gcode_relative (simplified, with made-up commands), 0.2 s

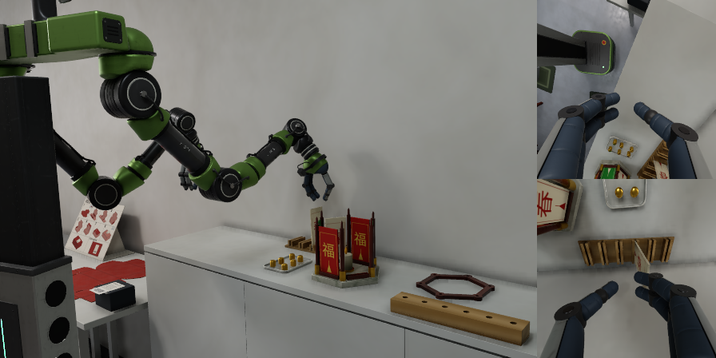R 668 -513 206, 24 -4 -97, 24 97 2, 22, tips 0 -20 146, 12 19 147, -12 19 147. L 523 -91 249, -9 2 -100, 100 1 -9, 19, tips 0 19 145, 12 -18 147, -12 -18 146. Base. Camera -938 -1103 509, 89 43 -14, 43 -90 -3

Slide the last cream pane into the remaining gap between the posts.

T1 G91 G1 X14.8 Y15.1 Z-12.3 A-0.3 B0.1 C-1.3 S21.5
T2 G91 G1 X0.0 Y0.0 Z0.0 A0.0 B0.0 C0.0 S19.5
